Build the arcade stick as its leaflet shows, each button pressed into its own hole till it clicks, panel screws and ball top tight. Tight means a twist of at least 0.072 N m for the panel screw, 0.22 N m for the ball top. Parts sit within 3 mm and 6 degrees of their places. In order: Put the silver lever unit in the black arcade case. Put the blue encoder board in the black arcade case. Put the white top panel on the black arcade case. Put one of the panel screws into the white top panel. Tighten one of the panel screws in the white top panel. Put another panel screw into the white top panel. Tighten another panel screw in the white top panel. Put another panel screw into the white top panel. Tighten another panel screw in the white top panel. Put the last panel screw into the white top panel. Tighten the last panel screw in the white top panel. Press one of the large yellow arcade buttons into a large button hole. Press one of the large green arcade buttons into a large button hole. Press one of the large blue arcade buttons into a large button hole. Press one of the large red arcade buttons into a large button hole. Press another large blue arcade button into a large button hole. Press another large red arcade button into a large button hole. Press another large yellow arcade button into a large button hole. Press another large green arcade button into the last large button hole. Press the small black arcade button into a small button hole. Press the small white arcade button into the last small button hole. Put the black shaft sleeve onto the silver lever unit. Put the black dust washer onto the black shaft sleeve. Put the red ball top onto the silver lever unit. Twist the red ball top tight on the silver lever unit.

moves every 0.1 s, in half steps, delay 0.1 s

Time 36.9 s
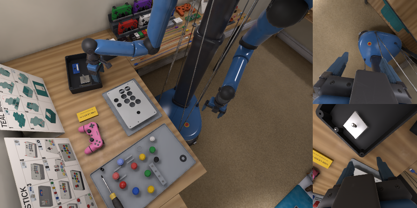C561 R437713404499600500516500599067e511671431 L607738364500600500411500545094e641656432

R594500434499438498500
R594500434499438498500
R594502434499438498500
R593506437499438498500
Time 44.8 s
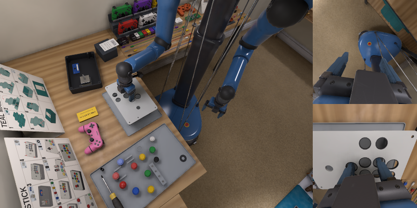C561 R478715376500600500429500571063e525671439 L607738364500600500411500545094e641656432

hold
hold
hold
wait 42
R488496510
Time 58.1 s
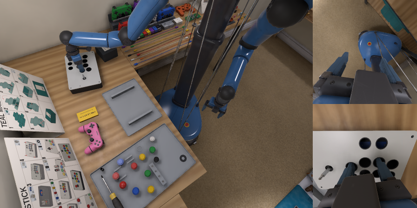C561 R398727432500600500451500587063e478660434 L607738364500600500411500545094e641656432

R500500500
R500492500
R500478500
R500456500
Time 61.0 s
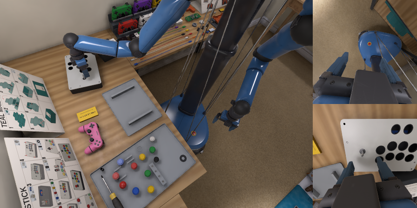C561 R412713413500600500451500587067e492660414 L621738344500600500411500545094e656656412

R511498485500500500460
R527496467500500500460
R546498443500498500460
R560500423
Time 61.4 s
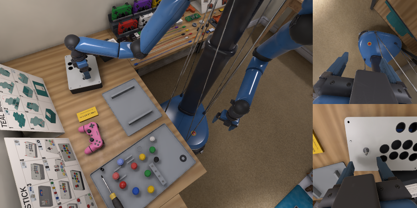C561 R416713409500600500451500587067e495661414 L621738344500600500411500545094e656656412

R570502412500498500460
R573500410500498500472
R573500407
R575500405
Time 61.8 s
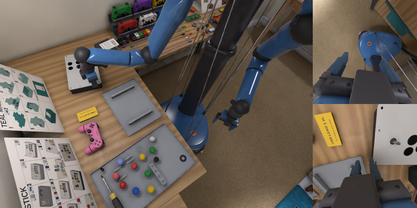C561 R432713389499600500450499587027e507666409 L621738344500600500411500545094e656656412

R575500405499498498500
R573500407
R573500407499498498500
R573502407
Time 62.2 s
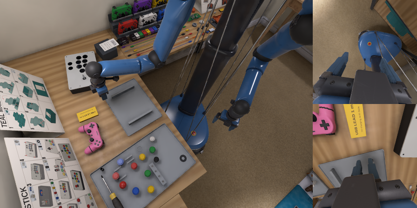C561 R448713368499600500449499586021e517669406 L621738344500600500411500545094e656656412

R573502407499498498500
R575500405
R575500405500498500500
R572500405
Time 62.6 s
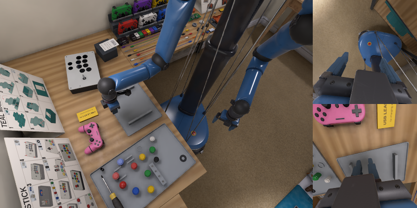C561 R464713348500600501448499585021e522669402 L621738344500600500411500545094e656656412

R572500405499498498500
R573500404
R573500404499498498500
R572500405
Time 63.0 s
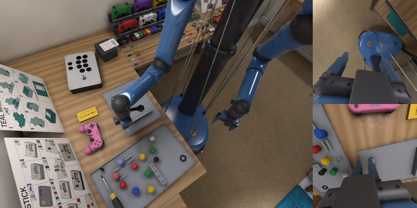C561 R481713327500600501447499585021e523668395 L621738344500600500411500545094e656656412

R573498404497498500500
R573498404
R573500404499498498500
R575500405
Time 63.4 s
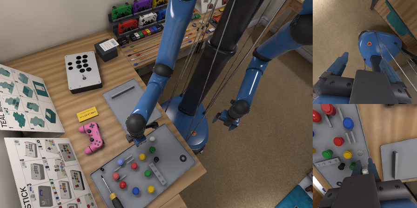C561 R497713307499600500446499584021e524665383 L621738344500600500411500545094e656656412

R573500404499498498500
R570506409
R554528428498498501500
R534550453
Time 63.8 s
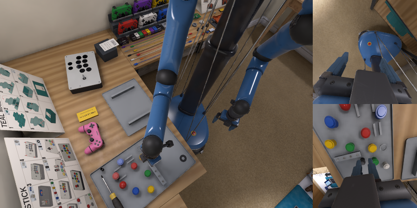C561 R513715287500600501445499583021e527657367 L621738344500600500411500545094e656656412

R515552477
R504542492
R499522498499500498500
R498506501
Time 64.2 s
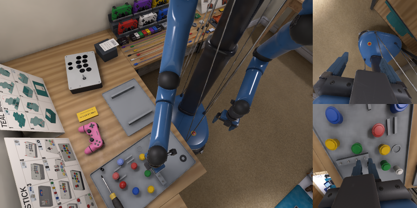C561 R516726282499600501444499583021e528652360 L621738344500600500411500545094e656656412

hold
hold
hold
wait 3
R502500499
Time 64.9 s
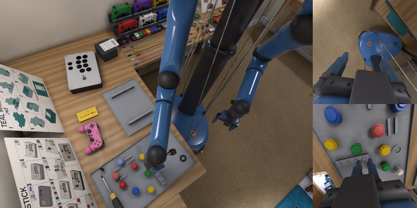C561 R516726282500600500444500583021e528653360 L621738344500600500411500545094e656656412

hold
hold
hold
R500516503500494500500
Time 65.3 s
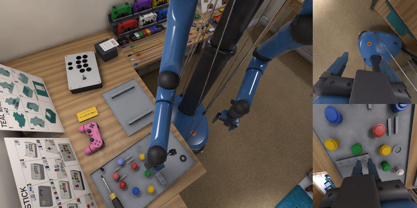C561 R516726282500600500444500583021e528652360 L621738344500600500411500545094e656656412

R501532502500490500500
R500534500500492500500
R500528500
R500516500
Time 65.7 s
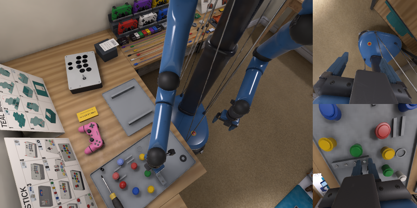C561 R516732283500600500440500580021e528651359 L621738344500600500411500545094e656656412

hold
R500500500
R500500500500500500479
hold
hold
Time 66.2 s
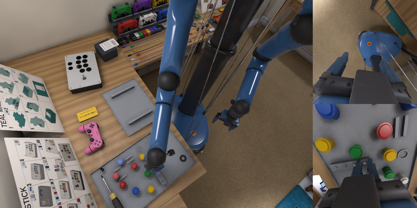C561 R516733282500600500440500580021e528650358 L621738344500600500411500545094e656656412

hold
hold
hold
R500498500
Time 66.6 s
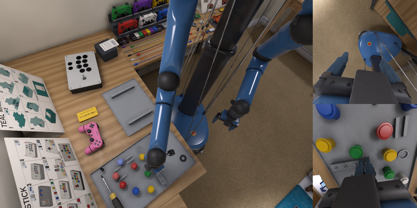C561 R516733282500600500440500580008e528650358 L621738344500600500411500545094e656656412

R500490500
R500478500
R500458500
R500440500
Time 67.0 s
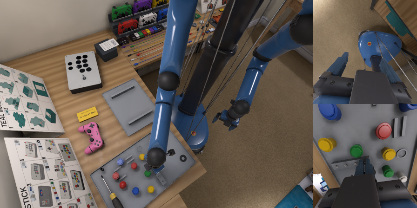C561 R516731282500600500440500580008e528651359 L621738344500600500411500545094e656656412

R500428503
R500424503
R500440500
R500464500
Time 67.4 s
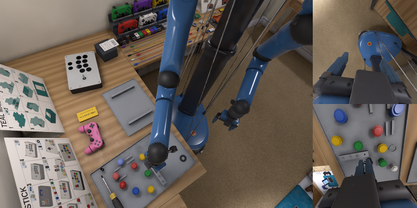C561 R516716283500600500440500580008e528654362 L621738344500600500411500545094e656656412

R499482498
hold
R500500500
hold
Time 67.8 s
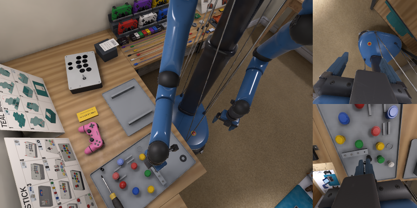C561 R516711282500600500440500580008e528653361 L621738344500600500411500545094e656656412

hold
hold
R489500515
R477500535500498500500
R456500563
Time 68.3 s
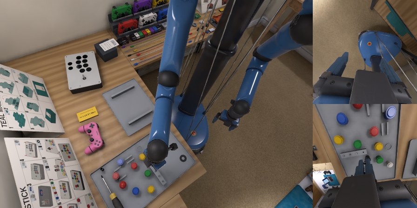C561 R515711285500600500440500580008e528654363 L621738344500600500411500545094e656656412

R442498586500498500500
R432500599500498500500
R430500603500498500500
R430500603
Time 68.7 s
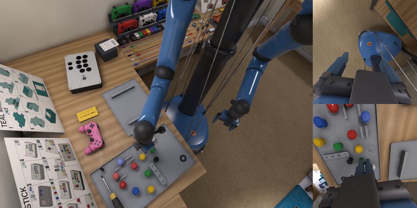C561 R501711304500600499438501579008e526663377 L621738344500600500411500545094e655656412

R429502602503498500500
R429502602503496500500
R430500603
R429500605501498502500
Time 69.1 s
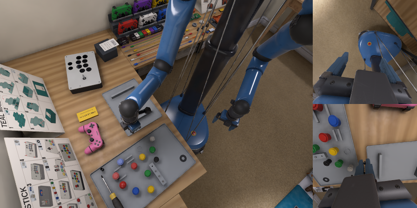C561 R486711326500600499437501577008e525668393 L621738344500600500411500545094e656656412

R427500603501498502500
R427500603501498502500
R427500603501496502500
R430500603
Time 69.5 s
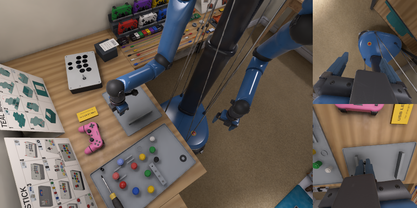C561 R470711349500600499435501576008e525670404 L621738344500600500411500545094e656656412

R430500603
R427500603501498502500
R427500603
R427500603503498500500
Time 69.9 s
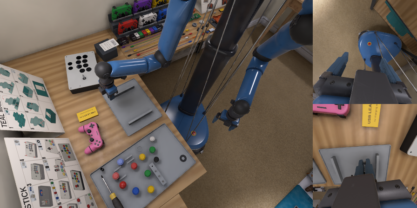C561 R455711372500600499434501575008e524670408 L621738344500600500411500545094e656656412

R427500603503496500500
R427502603
R431504598501498502500
R444520579
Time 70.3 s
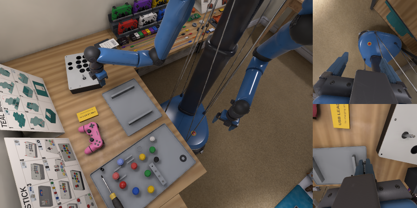C561 R440711394500600499432501574008e517669411 L621738344500600500411500545094e656656412

R461538554
R479544528
R491538511500498500500
R497524503
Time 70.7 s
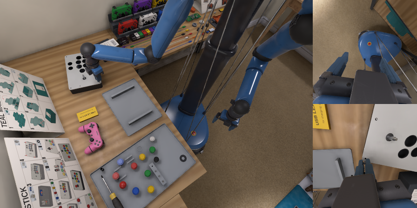C561 R433719404500600499432501573008e512668413 L621738344500600500411500545094e656656412

hold
hold
hold
R500500500501500502500
hold
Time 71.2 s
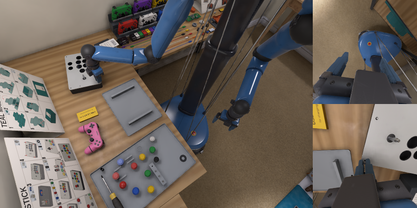C561 R432721404500600499432501573008e512668413 L621738344500600500411500545094e656656412

R499504498
R499508498
R500510500
R500510500
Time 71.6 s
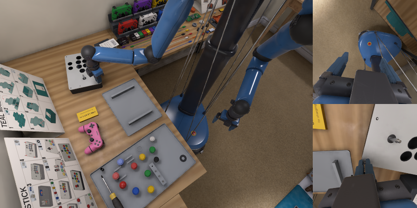C561 R432723404500600500432500573008e512668413 L621738344500600500411500545094e656656412

R500508500
R500502500
hold
hold
R502502499500544500500
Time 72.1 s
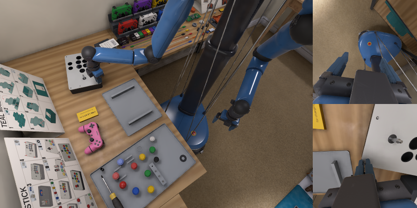C561 R432724404499600500432500573008e512668413 L621738344500600500411500545094e656656412

R502502499500588500500
R502502499500602500500
R502502499500602500500
R502502499500604500500
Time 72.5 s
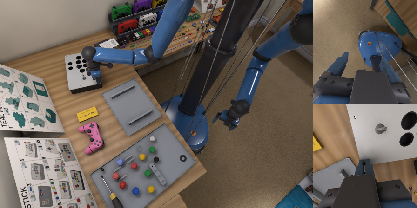C561 R432724404499600500477499597008e512668413 L621738344500600500411500545094e656656412

R502502499499604498500
R502502499499602498500
R502502499500604500500
R502502499500604500500
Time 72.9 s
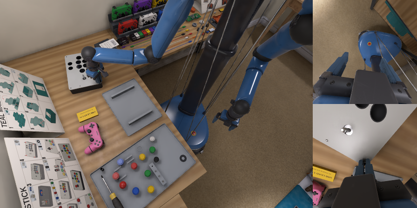C561 R432724404500600501552500585008e512668413 L621738344500600500411500545094e656656412

R502502499500602500500
R502502499500604500500
R502502499499604498500
R502502499499604498500
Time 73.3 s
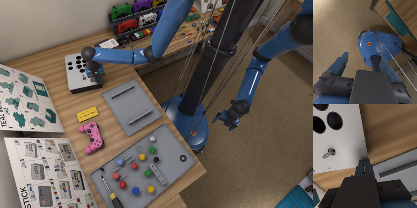C561 R432724404500600501597500523008e512668413 L621738344500600500411500545094e656656412

R502502499500602500500
R502502499500602500500
R502502499500604500500
R502502499500604500500
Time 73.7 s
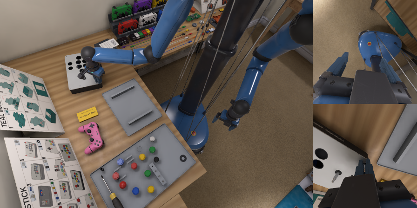C561 R432724404500600500585500447008e511668413 L621738344500600500411500545094e656656412

R502502499500596500510
R502502499500562500507
R502502499500528500500
hold
